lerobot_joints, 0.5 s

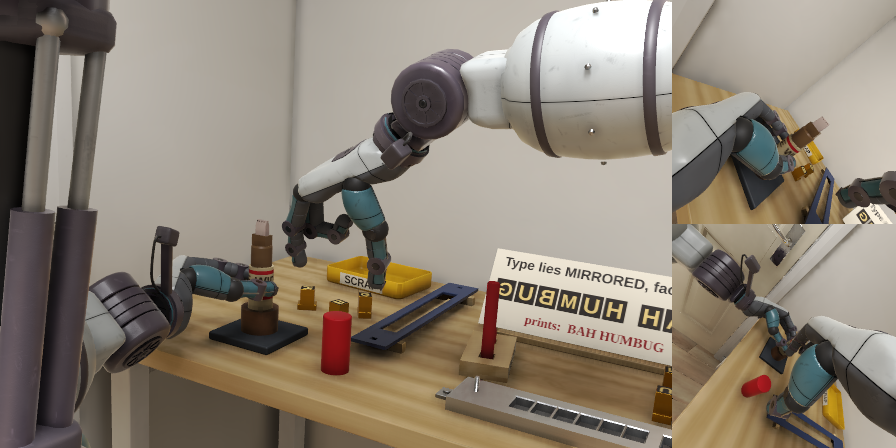R joints 72 43 -94 124 49 -42 1, 464 42 138, 23 5 -97, 9 99 7, 60, tips 21 2 153, 21 111 154, 8 54 93. L joints -20 0 -1 116 -41 -9 125, 510 182 77, 83 -53 -17, -53 -85 0, 28, tips 23 -34 153, 30 -82 155, 6 -82 155. Torso joints 568. Base. Camera -330 -309 366, 90 40 -20, 41 -91 5
{"right_j1.pos": 71.6, "right_j2.pos": 43.5, "right_j3.pos": -93.7, "right_j4.pos": 124.2, "right_j5.pos": 49.3, "right_j6.pos": -42.3, "right_j7.pos": 1.1, "right_grip.pos": 50, "right_thumb_x.pos": 21.3, "right_thumb_y.pos": 2.5, "right_thumb_z.pos": 153.1, "right_index_x.pos": 21.0, "right_index_y.pos": 111.4, "right_index_z.pos": 154.4, "right_middle_x.pos": 8.3, "right_middle_y.pos": 54.5, "right_middle_z.pos": 93.4, "left_j1.pos": -20.0, "left_j2.pos": 0.0, "left_j3.pos": -1.2, "left_j4.pos": 116.0, "left_j5.pos": -41.1, "left_j6.pos": -9.5, "left_j7.pos": 125.4, "left_grip.pos": 23, "left_thumb_x.pos": 23.4, "left_thumb_y.pos": -33.6, "left_thumb_z.pos": 153.2, "left_index_x.pos": 30.4, "left_index_y.pos": -81.9, "left_index_z.pos": 154.7, "left_middle_x.pos": 6.3, "left_middle_y.pos": -81.7, "left_middle_z.pos": 154.8, "t1.pos": 568.2, "forward.pos": 0.0, "left.pos": 0.0, "turn_left.pos": 0.0}

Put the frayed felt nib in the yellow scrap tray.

{"right_j1.pos": 62.7, "right_j2.pos": 43.6, "right_j3.pos": -83.6, "right_j4.pos": 129.4, "right_j5.pos": 32.9, "right_j6.pos": -52.0, "right_j7.pos": 27.5, "right_grip.pos": 26, "right_thumb_x.pos": 21.4, "right_thumb_y.pos": 23.5, "right_thumb_z.pos": 153.2, "right_index_x.pos": 22.1, "right_index_y.pos": 90.0, "right_index_z.pos": 154.5, "right_middle_x.pos": 8.3, "right_middle_y.pos": 54.5, "right_middle_z.pos": 93.3, "left_j1.pos": -20.0, "left_j2.pos": 0.1, "left_j3.pos": -1.3, "left_j4.pos": 116.1, "left_j5.pos": -41.1, "left_j6.pos": -9.6, "left_j7.pos": 125.4, "left_grip.pos": 11, "left_thumb_x.pos": 25.9, "left_thumb_y.pos": -50.7, "left_thumb_z.pos": 149.1, "left_index_x.pos": 29.9, "left_index_y.pos": -70.0, "left_index_z.pos": 151.5, "left_middle_x.pos": 6.5, "left_middle_y.pos": -74.9, "left_middle_z.pos": 152.5, "t1.pos": 567.8, "forward.pos": -0.1, "left.pos": 0.0, "turn_left.pos": 0.0}
